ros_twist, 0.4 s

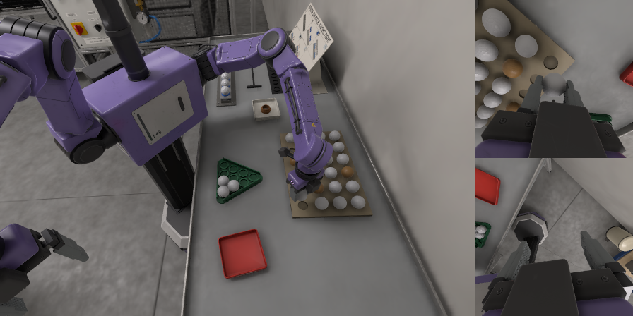R 407 -421 1224, 0 0 -100, 0 -100 0, 94. L 591 120 966, 1 0 -100, -33 -94 0, 41. Base. Camera 704 -244 1623, -44 41 -80, 74 67 -7

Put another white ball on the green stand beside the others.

right_twist: {linear: {x: 0.000, y: 0.000, z: 0.000}, angular: {x: 0.00, y: 0.00, z: 0.00}}
right_gripper: {position: 0.094}
left_twist: {linear: {x: -0.169, y: -0.044, z: 0.007}, angular: {x: 0.01, y: 0.01, z: -0.68}}
left_gripper: {position: 0.031}
cmd_vel: {linear: {x: 0.000, y: 0.000}, angular: {z: 0.000}}
